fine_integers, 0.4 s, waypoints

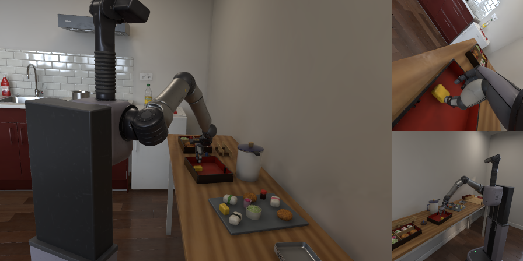R 574 -154 71, 0 0 -100, 80 60 0, 21, tips 12 16 105, 13 63 106, 5 37 63, -8 34 55. Base. Camera -680 -596 557, 91 34 -25, 36 -93 7
57396,-15392,7065,14060,28083,43,2132,1232,1568,10458,1272,6257,10557,550,3663,6259,-839,3351,5527,0,0,0

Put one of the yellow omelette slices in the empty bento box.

57270,-15435,2630,14073,28106,-82,2073,1241,1605,10443,1306,6244,10532,550,3667,6185,-841,3351,5538,-9,-13,1
